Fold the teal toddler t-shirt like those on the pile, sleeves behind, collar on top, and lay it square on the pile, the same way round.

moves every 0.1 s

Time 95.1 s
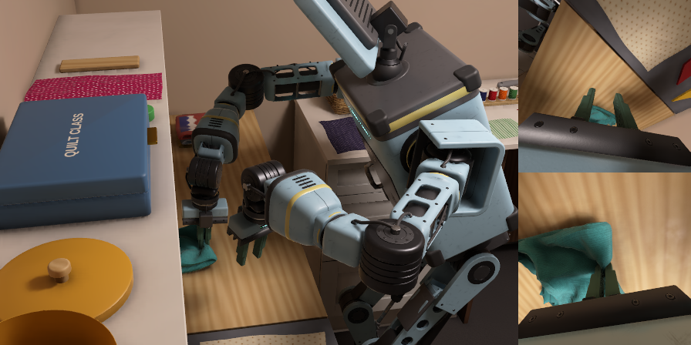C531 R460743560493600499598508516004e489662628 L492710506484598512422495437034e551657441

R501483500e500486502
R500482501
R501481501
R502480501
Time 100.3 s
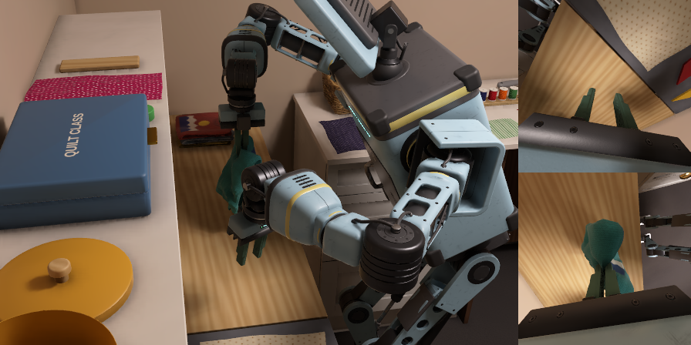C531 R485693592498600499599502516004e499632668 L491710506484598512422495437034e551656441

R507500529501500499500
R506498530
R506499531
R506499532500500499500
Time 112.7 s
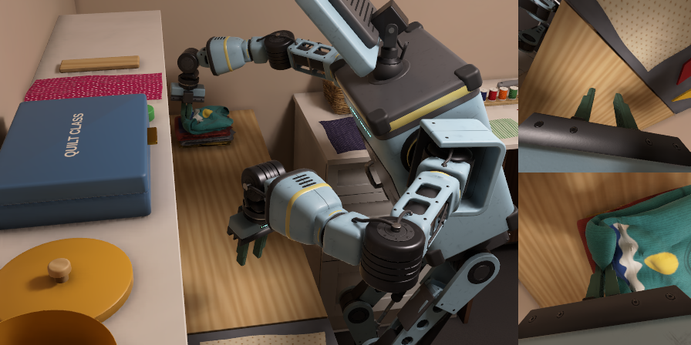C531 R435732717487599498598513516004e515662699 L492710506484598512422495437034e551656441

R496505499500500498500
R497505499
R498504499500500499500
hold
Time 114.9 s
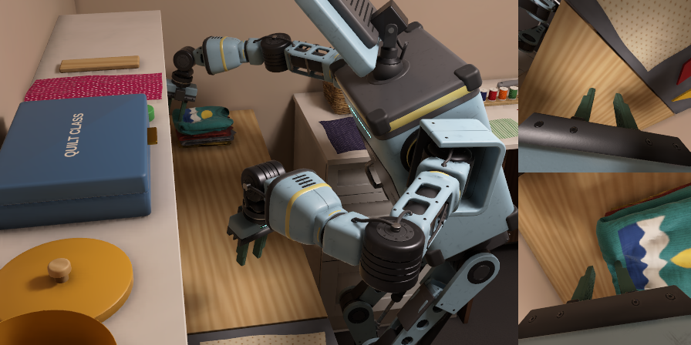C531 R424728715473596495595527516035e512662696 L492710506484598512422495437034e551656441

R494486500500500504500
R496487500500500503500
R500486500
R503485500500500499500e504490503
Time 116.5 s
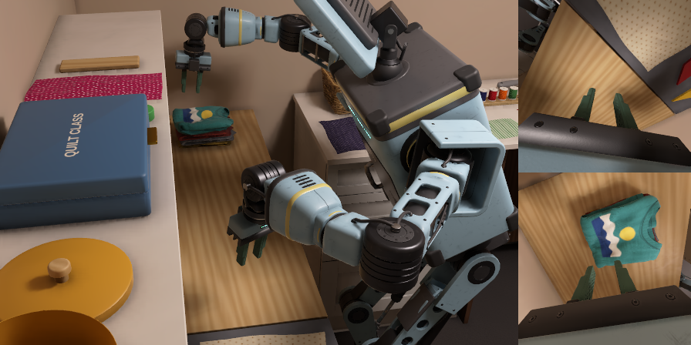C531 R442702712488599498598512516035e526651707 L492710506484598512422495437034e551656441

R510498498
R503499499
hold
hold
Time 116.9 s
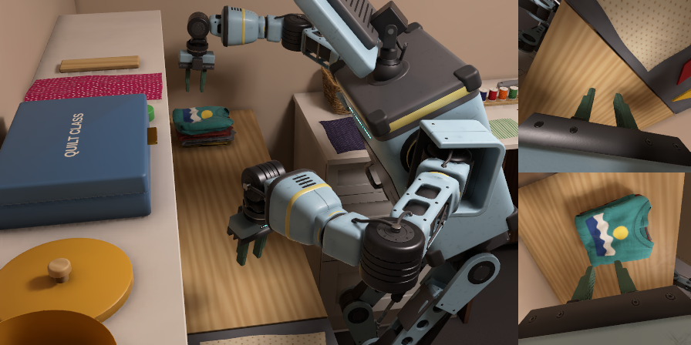C531 R445701711490599499598511516035e527651708 L492710506484598512422495437034e551656441

R505499495500501500540 L502499500500499500540
R511497491500502500540 L505497500500499499540
R516495488500503500540 L508495500499499499540
R518495486500504499540 L509495500499499499540
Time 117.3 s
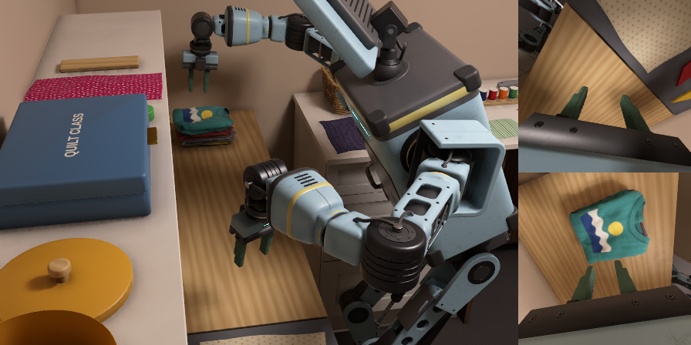C531 R449700708490599499599510513035e531651710 L493709506485598511423495436067e552656440

R520495484499505499540 L509495500500499499540
R522495483499505499540 L509494500500499499529
R523494482500505499540 L510493501500499499500
R524494481500505499540 L511493501500498499500
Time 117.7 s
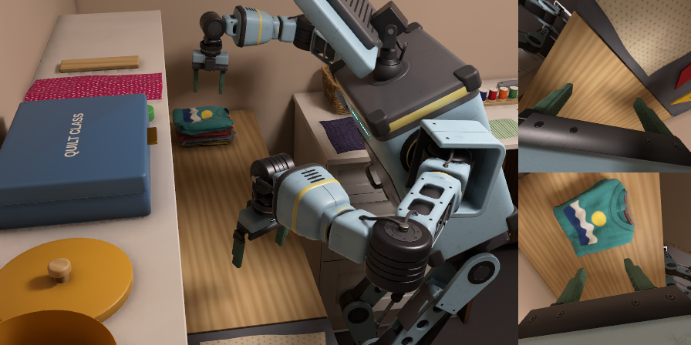C531 R458698701491600499599509506075e538653714 L497706506486598511424496435110e554655440

R525494480499506499534 L511494500
R526494480499506498500 L512493500500499499500
R525494480500505499500 L512493500500499499500
R525494480500505499500 L511493501499498499500
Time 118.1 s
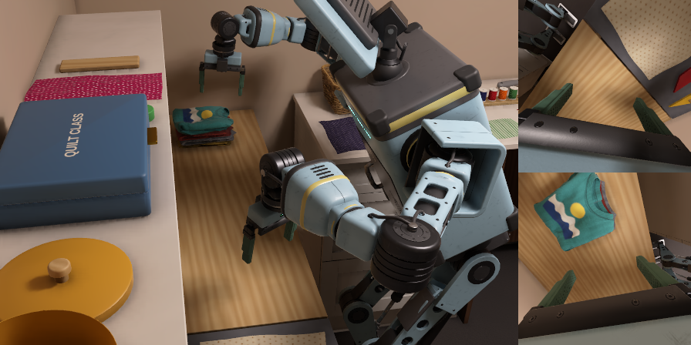C531 R468695692492600500600508498109e544655717 L502703506487599510425497434110e556654438

R525494480499506499500 L511493501499498498500
R524494480499506499500 L511493501
R524495481499505498500 L510494500500499499500
R523495482499505498500 L510494500500499499500
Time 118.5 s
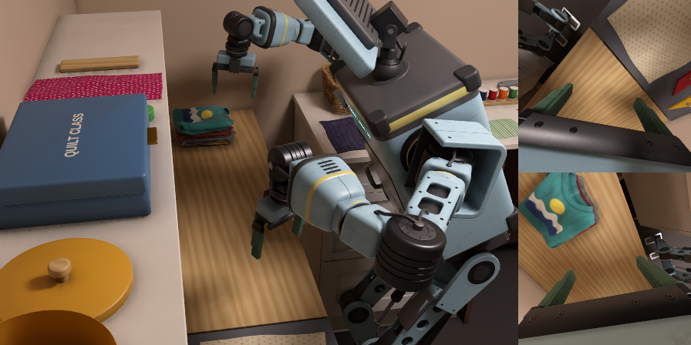C531 R479693683493600499599507489109e548657718 L507701506488599509427498432110e558653438

R520495484500504499500 L509494500500499499500
R518496485500504499500 L508495500500499499500
R516497487500504499500 L507496501500499499500
R513497490 L506496501500499499500
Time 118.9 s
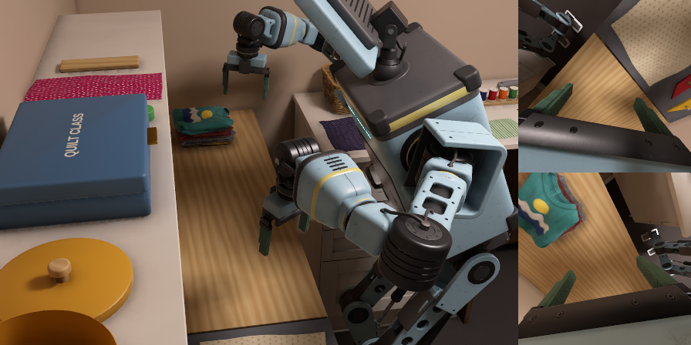C531 R487691676494600500598506483109e551657719 L511698506489599509428499431110e559652437

R508498494499501500500 L504497500
hold
hold
R499500500
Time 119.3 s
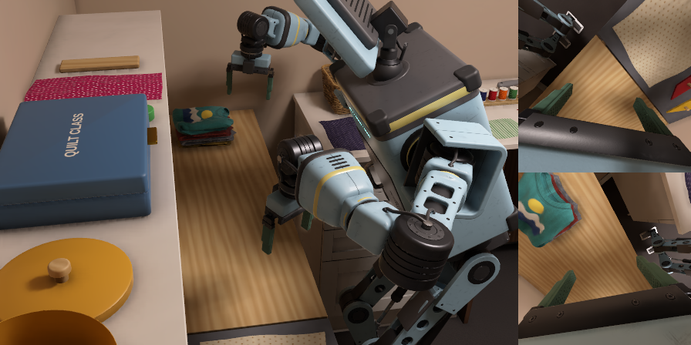C531 R489690675494600499598506482109e551658719 L512698506490599509428499430110e560651437

hold
hold
hold
hold
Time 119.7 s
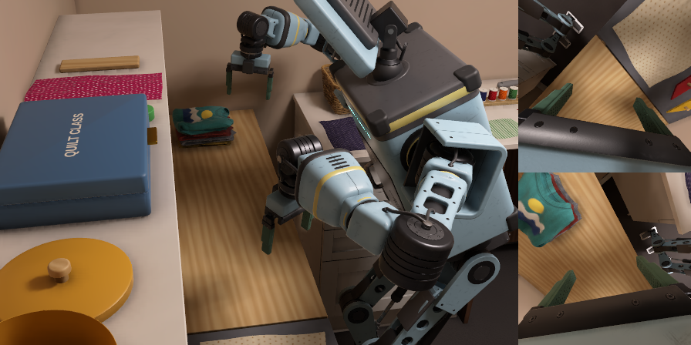C531 R489690675494600499598505482109e551657719 L512698506490599509428499430110e560651437

hold
hold
hold
hold
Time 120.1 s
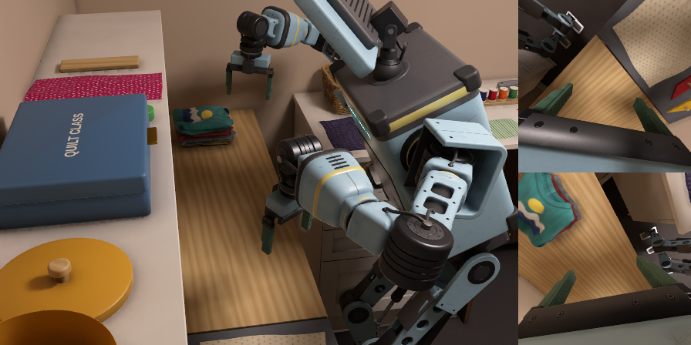C531 R489690675494600499598505482109e551657719 L512698506490599509428499430110e560651437

done
